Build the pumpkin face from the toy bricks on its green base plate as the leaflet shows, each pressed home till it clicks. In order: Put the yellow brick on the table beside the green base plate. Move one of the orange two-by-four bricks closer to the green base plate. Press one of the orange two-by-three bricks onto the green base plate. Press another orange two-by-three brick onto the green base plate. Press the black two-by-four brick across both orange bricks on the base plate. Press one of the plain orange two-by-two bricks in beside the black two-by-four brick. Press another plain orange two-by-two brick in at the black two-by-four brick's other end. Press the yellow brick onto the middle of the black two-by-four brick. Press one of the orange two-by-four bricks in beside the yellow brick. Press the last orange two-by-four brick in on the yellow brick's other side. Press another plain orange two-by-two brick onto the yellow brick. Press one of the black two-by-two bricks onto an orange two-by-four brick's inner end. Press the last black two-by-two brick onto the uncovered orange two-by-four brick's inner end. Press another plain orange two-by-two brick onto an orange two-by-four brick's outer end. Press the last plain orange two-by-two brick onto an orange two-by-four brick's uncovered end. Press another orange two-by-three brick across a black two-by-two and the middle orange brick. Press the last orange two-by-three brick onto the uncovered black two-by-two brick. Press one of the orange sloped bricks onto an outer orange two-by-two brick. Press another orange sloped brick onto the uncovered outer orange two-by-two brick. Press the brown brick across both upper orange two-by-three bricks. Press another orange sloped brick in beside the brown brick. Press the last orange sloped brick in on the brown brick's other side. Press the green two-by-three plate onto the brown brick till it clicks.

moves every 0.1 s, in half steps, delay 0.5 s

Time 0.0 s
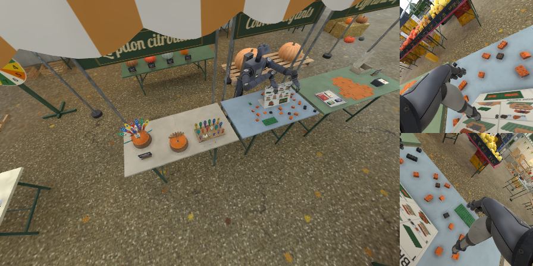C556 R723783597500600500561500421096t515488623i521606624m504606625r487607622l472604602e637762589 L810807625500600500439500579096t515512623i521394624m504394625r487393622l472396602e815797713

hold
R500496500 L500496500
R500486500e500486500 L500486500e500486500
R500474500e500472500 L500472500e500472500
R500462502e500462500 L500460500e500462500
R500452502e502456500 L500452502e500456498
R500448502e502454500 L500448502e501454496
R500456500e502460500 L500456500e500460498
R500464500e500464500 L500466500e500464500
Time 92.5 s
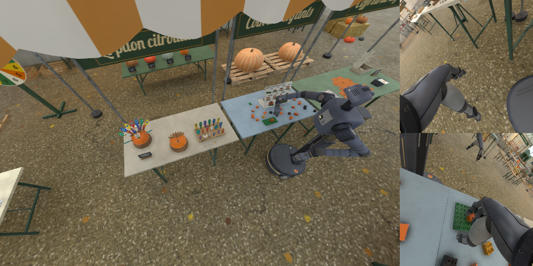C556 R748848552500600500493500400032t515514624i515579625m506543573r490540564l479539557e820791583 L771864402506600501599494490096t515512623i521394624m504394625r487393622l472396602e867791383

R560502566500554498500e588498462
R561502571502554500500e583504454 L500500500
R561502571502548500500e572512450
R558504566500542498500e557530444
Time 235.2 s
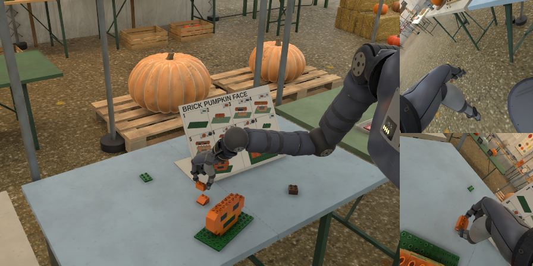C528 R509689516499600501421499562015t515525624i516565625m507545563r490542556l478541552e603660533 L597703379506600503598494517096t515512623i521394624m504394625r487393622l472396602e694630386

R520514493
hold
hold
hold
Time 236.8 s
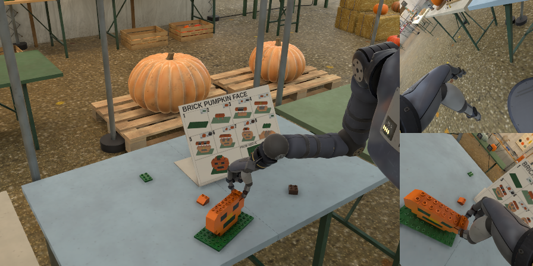C528 R531694510500600498422501563015t515525624i516565625m507545562r490543556l478542551e621660533 L597703379506600503598494517096t515512623i521394624m504394625r487393622l472396602e694630386

hold
hold
R499512502
R502508501
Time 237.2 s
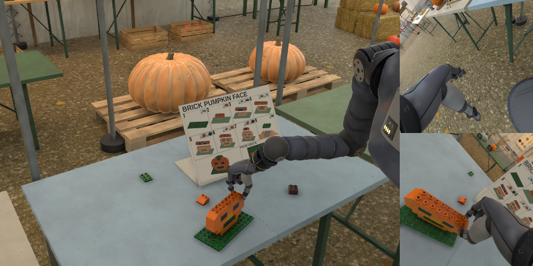C528 R531695510499600499422500563015t515525624i515564625m507545562r490543556l478542551e622660533 L598703378506600503598494517096t515512623i521394624m504394625r487393622l472396602e694630386

R502506501
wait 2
R500506500t503528490i505472488
R500504500t500510498i501490497
R500502500t500499500i500501500
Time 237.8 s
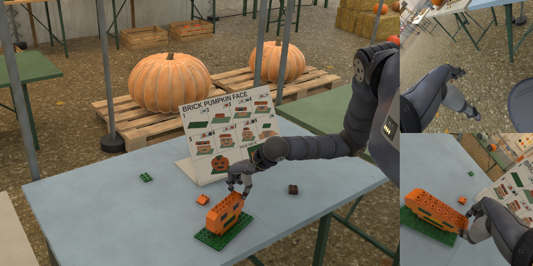C528 R531695510499600498422500563015t515525624i515564625m507545562r490543556l478542551e622660533 L597703379506600503598494517096t515512623i521394624m504394625r487393622l472396602e694630386

R502496501t500498500i500502500
R503472502500502500500t501497500i501503500
R511452509500508500500t501497500i501503500e493498505
R543466529500524500500t500491500i500511500m500499505r500498504l500498504e526494503
R579498551500540500500i500511500m500499506r500499503l500499503e570490498
R598524562501550498500t500495500m500500506r500498507l501498506e593486486
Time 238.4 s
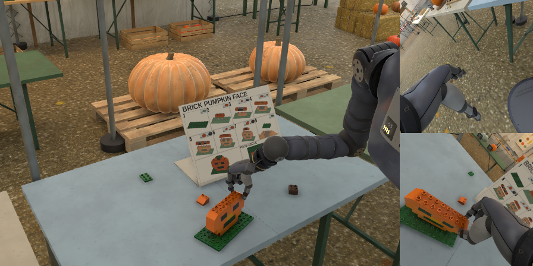C528 R531695510500600498422501563018t515523625i515566626m507545562r490543556l478542551e622660533 L597703379506600503598494517096t515512623i521394624m504394625r487393622l472396602e694630386

R602534564501556498500t500499500i500503500m499500506r500499504l501500503e593482477
R599538565503558499500m499500506r500500504l500500503e588480469
R597538564503558499500r500500502l500500502e580482464
R597538564503558499500m500500502r500500502e573480463
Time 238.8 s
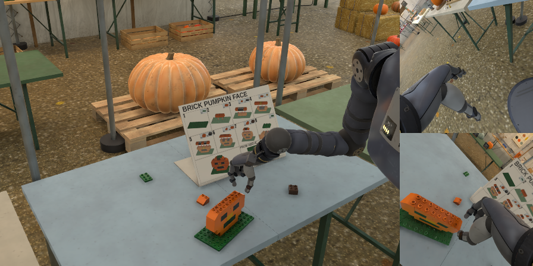C528 R537688515500600498430501572028t515516625i515574626m507544565r490542558l478540553e628659533 L597703379506600503598494517096t515512623i521394624m504394625r487393622l472396602e694630386

R597538564501556498500e564476463
R590534560501548498500r500500502l501500501e553470486
R581532552501540498500r500499501e543468508
R561532539501526498500r500499501e532474509
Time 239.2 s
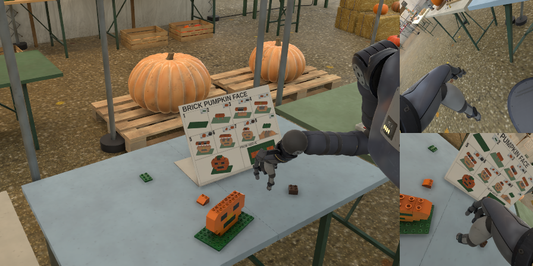C528 R558695528499600499464501593033t515514625i515580626m506544573r490541563l478540557e647655527 L597703379506600503598494517096t515512623i521394624m504394625r487393622l472396602e694630386

R540532527501512498500e523482499
R518520513e511492497
R507508504e503498499
hold
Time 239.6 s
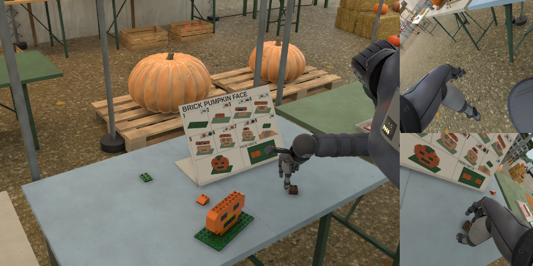C528 R578703541499600499502501600033t515514625i515580626m506544574r490541565l479539559e659649524 L597703379506600503598494517096t515512623i521394624m504394625r487393622l472396602e694630386

hold
R500514496t500504500i500496500
R501528494t500505500i500495500
R500532496t500505500i500495500
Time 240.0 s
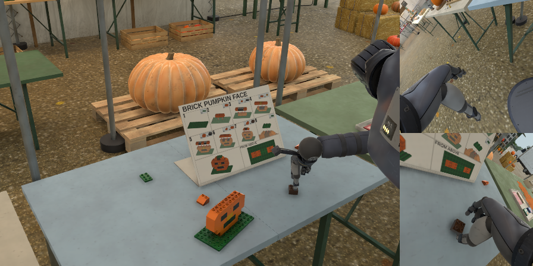C528 R585708546500600500510500599033t515514625i515580626m506544574r490540566l479539559e663646524 L597703379506600503598494517096t515512623i521394624m504394625r487393622l472396602e694630386

R501524498t500505500i500494500
R500516500t500504500i500494500
R500508500t500504500i500494500
Rt500504500i500494500
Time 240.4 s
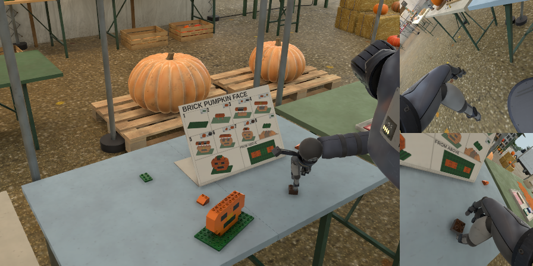C528 R585710546500600500510500599030t515516625i515578626m506544574r490540566l479539559e662647523 L597703379506600503598494517096t515512623i521394624m504394625r487393622l472396602e694630386

Rt500505500i500494500
Rt500505500i500494500
Rt500513497i501487496m500500499r500500499
Rt502526492i504474490m500500497r500500497l500500497
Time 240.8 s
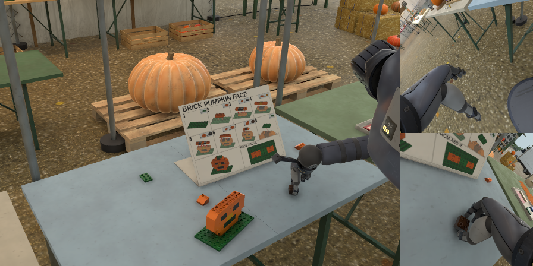C528 R585715546500600500510500599021t515521625i516571626m506544574r490540566l479539559e662648522 L597703379506600503598494517096t515512623i521394624m504394625r487393622l472396602e694630386

R500496500t504536485i506465483
R497472498500498500500m500500497r500500497e503494511
R489446491500494500500t504537485i505464483m500500497r500500497l501501498e503492515
R463436472500482500500i506464483m500500497l501501498e485504519
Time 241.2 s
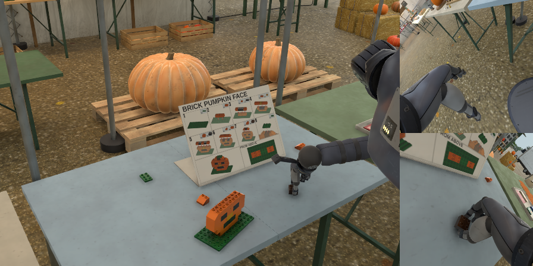C528 R585715546500600500510500599016t515524625i515567626m506544574r490540566l479539559e662648522 L597703379506600503598494517096t515512623i521394624m504394625r487393622l472396602e694630386

R433440451500470500500m500500497r500500497l500501498e461520520
R410446436500460500500e438532525
R400450428500454500500m500500497r500501497l500500498e424536526
R398452424500450500500e413536524
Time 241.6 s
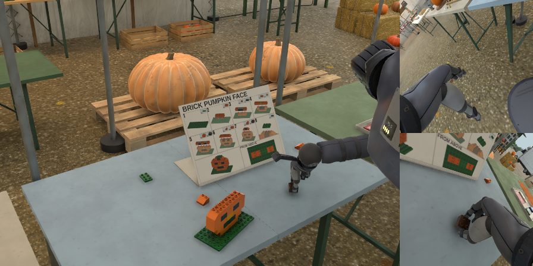C528 R585711545500600500509500600014t515526624i516565626m506544570r490540562l479540556e662647523 L597703379506600503598494517096t515512623i521394624m504394625r487393622l472396602e694630386

R400450425500448500500m500500497r500501498l500501498e403534521
R399452427498448499500e397532516
R397452426498448499500e392528508
R398458424499450502500m500501499r499501499l500500499e390522500
